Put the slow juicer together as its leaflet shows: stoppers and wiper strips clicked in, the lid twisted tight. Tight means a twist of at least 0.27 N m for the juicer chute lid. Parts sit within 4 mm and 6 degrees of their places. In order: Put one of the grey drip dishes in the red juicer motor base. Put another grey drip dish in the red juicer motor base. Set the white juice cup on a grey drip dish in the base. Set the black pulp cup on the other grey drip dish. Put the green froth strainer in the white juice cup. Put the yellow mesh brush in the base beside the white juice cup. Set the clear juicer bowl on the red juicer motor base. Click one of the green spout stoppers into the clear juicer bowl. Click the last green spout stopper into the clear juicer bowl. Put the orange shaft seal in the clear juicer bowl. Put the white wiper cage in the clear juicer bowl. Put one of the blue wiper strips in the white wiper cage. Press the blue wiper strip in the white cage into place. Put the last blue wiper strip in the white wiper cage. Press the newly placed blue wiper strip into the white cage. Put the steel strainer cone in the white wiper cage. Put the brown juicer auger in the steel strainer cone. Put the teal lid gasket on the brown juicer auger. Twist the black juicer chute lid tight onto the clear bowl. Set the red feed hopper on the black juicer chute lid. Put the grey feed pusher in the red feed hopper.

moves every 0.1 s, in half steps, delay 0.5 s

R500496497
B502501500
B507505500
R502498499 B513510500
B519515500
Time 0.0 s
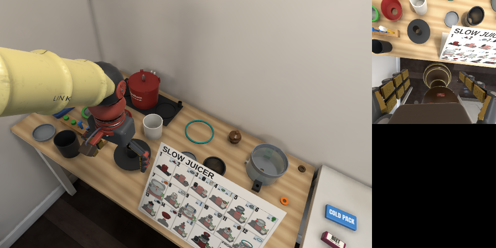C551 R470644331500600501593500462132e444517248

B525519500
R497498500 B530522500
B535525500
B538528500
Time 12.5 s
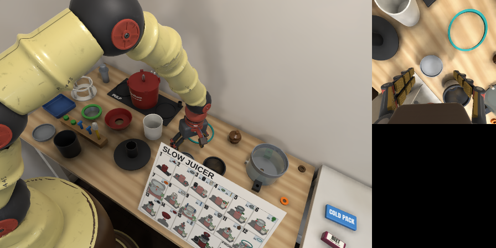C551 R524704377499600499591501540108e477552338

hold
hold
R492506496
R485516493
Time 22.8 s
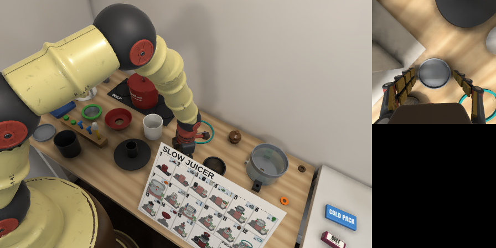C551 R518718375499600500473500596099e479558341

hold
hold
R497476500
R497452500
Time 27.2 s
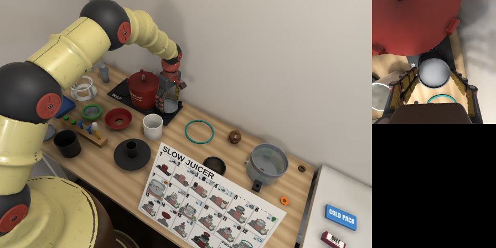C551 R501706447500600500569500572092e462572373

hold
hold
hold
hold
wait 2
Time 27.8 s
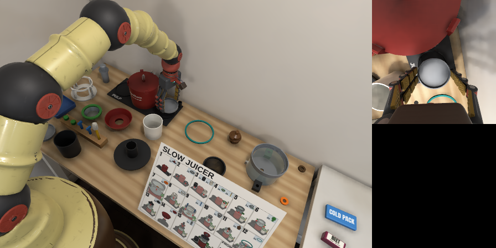C551 R501706447500600500569500572092e462572373

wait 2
R496506501
R490518503
R485524503503500500500
R485524503
R490522500
R494518499
R497512500
R499508498
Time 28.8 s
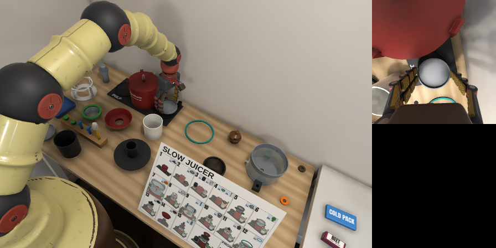C551 R499710448500600501569500572092e462574374

hold
hold
hold
hold
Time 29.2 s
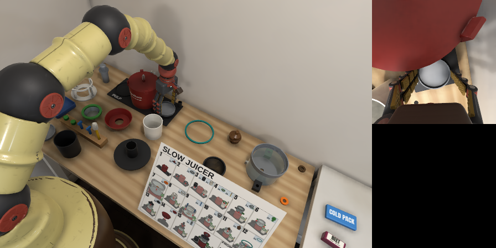C551 R497714449500600501569499572092e462577376

R499496498501500502510
hold
R500496497500500500500
hold
hold
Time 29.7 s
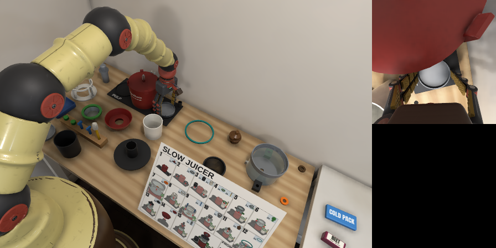C551 R497715448500600501569499572092e462577376

hold
hold
hold
R500494497
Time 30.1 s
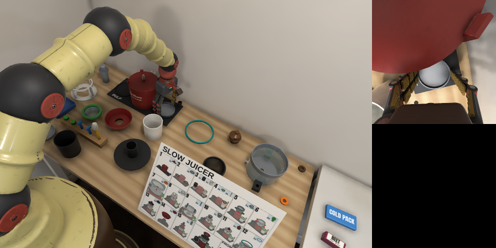C551 R497715448499600502569499572095e462577376

R498478497
R495456496500500500506
R485428493
R475408488500502500500
R462402488500504500500
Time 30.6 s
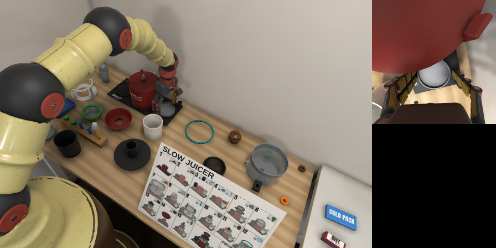C551 R497715448499600501569499572102e462577376

R451404483498504501500
R442410480498504501500
R432420477498506501500
R418446470498508501500
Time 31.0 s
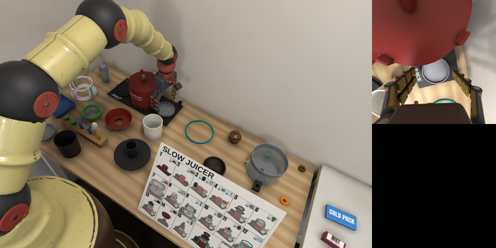C551 R494701447500600502570499572103e458566371

R405472466498508501500
R400492466498508501500
R400500466498508501500
R399504464498508501500
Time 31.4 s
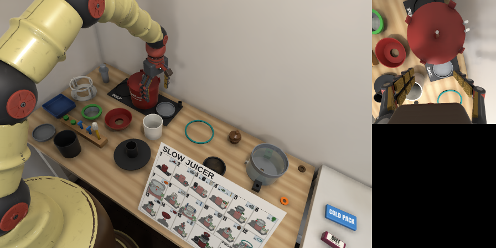C551 R482683443500600502572499569108e449551363

R399504464498508501500
R399510464498508501500
R401514464498510501500
R401518464500510503500
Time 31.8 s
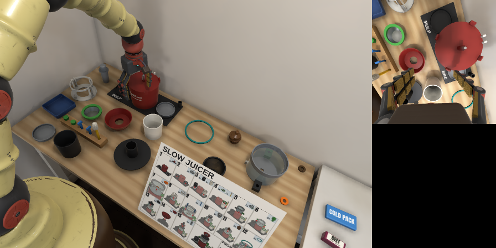C551 R461680437500600502577498564108e438543358

R401518464500508503500
R401520464498508501500
R401518464500508503500
R400518466500508503500
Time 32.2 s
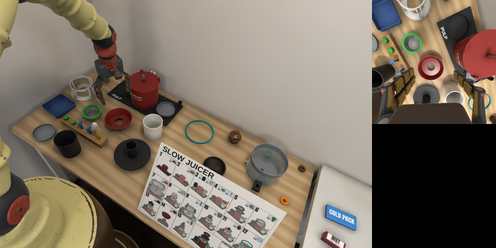C551 R438683429501600501581499559108e427539355

R401518464500508503500
R403520466498508501500
R403520466498508501500
R401520464500508503500
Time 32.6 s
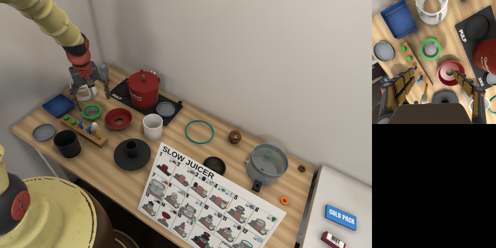C551 R416687422501600501585499553108e417539353

R401520464501508502500
R403522466500508503500
R406526468500508503500
R428544475500506503500
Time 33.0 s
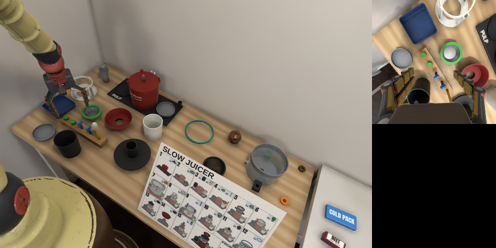C551 R391693414501600500588499547108e405540352

R454560483500504503500
R480558492
R497544495
R503526498
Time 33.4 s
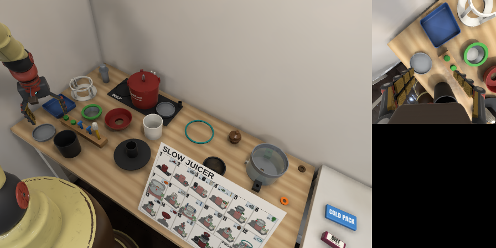C551 R373698408501600500591499542108e393543352

R503512498
R500504497
hold
hold
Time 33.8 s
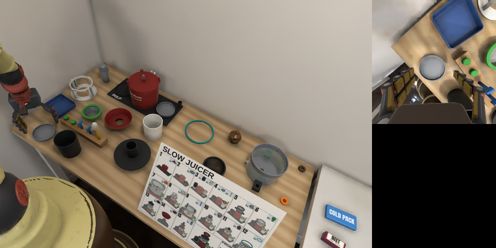C551 R366710406501600500592500540108e388551357

hold
R496506498
R490516497
R490520497
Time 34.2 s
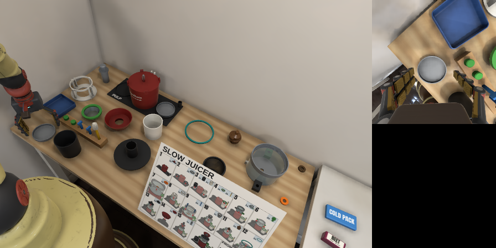C551 R366712406500600500591500540108e387553358

R494516499
R500510497
R502504496
R500500497
hold
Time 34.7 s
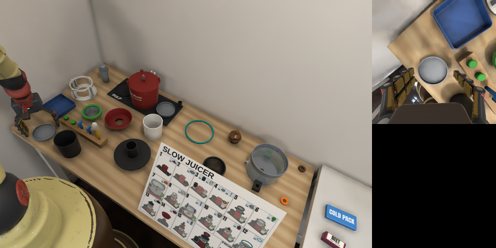C551 R365715406500600500592500540108e386555359

hold
R502496499500500500475
hold
hold
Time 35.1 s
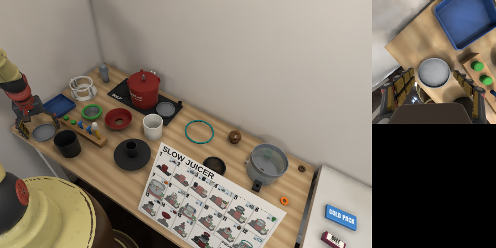C551 R365718406500600500592500540108e385557360

hold
hold
hold
hold
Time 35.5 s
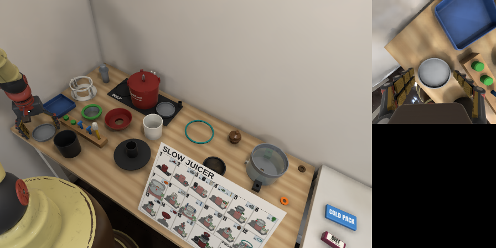C551 R365718406500600500592500540108e385557360

hold
hold
hold
hold
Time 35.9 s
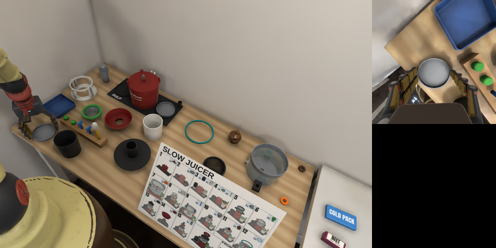C551 R365718406500600500592500540093e385557360

hold
R500476497
R500450497
R500420500
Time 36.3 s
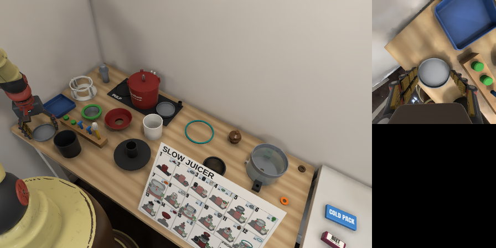C551 R365718406500600500591500540092e385557360

R500402497
R500390497
R503386500
R513392511
R526404523
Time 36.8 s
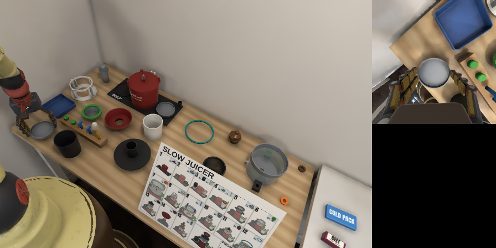C551 R364709406500600500591500540092e387550356

R549440549
R570474568
R581494577500498500500
R581496577
